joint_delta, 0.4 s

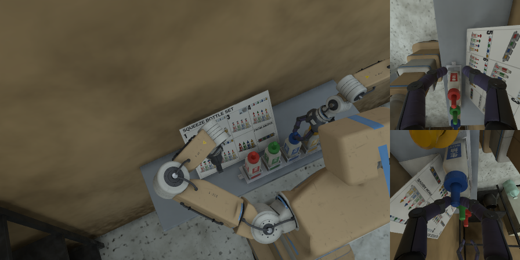R joints 92 31 -98 127 -54 -14 16, 322 -54 1009, 14 50 -86, -97 26 -1, 10, tips 0 -13 145, 0 14 146. L joints 124 45 -119 122 -74 17 -16, 332 304 1060, 0 0 -100, 100 0 0, 26, tips 0 22 146, 0 -21 146. Torso joints 578. Base. Camera -113 416 2286, 45 -7 -89, -40 -91 -13

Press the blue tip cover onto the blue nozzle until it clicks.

R496499498498502495496507t500495500i500504500 L500500500500500500500499t500500500i500500500
